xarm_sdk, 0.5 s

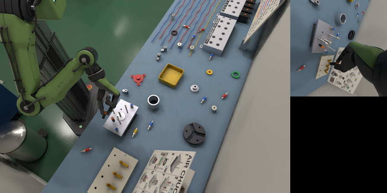R 338 -396 194, -17 -82 -55, 86 16 -49, 0, tips 16 36 124, 17 57 125, 7 45 63, -10 43 56. Base. Camera 554 -722 933, -8 47 -88, 100 6 -5
arm.set_servo_cartesian([338.0, -395.6, 194.4, -138.2, 42.3, 131.5])
arm.set_gripper_position(0)
arm.move_thumb(16.2, 35.6, 124.4)
arm.move_index(16.5, 56.6, 125.4)
arm.move_middle(6.8, 44.6, 63.3)
arm.move_ring(-10.2, 42.5, 56.1)
base.move(0.0, 0.0, 0.0)

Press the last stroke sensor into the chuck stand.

arm.set_servo_cartesian([350.0, -374.5, 194.0, -151.6, 41.0, 116.0])
arm.move_thumb(18.2, 52.6, 118.3)
arm.move_index(19.1, 39.9, 118.5)
arm.move_middle(6.8, 44.5, 63.2)
arm.move_ring(-10.2, 42.6, 56.1)
